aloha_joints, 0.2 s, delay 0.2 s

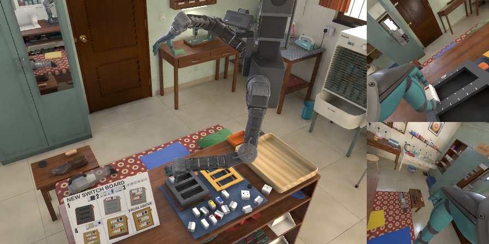R joints 123 8 -90 68 -93 88 -120, 587 39 689, 0 0 -100, 100 0 0, 96, tips 15 -12 123, 21 106 124, 4 106 125, -13 107 122. L joints 1 46 -4 78 81 -61 -68, 473 452 91, 1 2 -100, -65 76 1, 25, tips 15 -19 124, 16 -73 125, 6 -44 63, -11 -42 56. Torso joints 540. Base. Camera 225 1666 1380, 12 -81 -58, -99 -15 0
[0.022, 0.810, -0.077, 1.363, 1.412, -1.064, -1.178, 0.26, 0.015, -0.019, 0.124, 0.016, -0.073, 0.125, 0.006, -0.044, 0.063, -0.011, -0.042, 0.056, 2.148, 0.146, -1.565, 1.191, -1.632, 1.541, -2.096, 1.00, 0.015, -0.012, 0.123, 0.021, 0.106, 0.124, 0.004, 0.106, 0.125, -0.013, 0.107, 0.122, 0.540, 0.000, 0.000, 0.000]

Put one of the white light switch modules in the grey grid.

[0.022, 0.806, -0.079, 1.357, 1.410, -1.061, -1.183, 0.10, 0.018, -0.050, 0.115, 0.019, -0.044, 0.115, 0.006, -0.045, 0.063, -0.011, -0.043, 0.056, 2.148, 0.146, -1.565, 1.191, -1.631, 1.541, -2.096, 1.00, 0.015, -0.012, 0.123, 0.021, 0.106, 0.124, 0.004, 0.106, 0.125, -0.013, 0.107, 0.122, 0.540, 0.000, 0.000, 0.000]
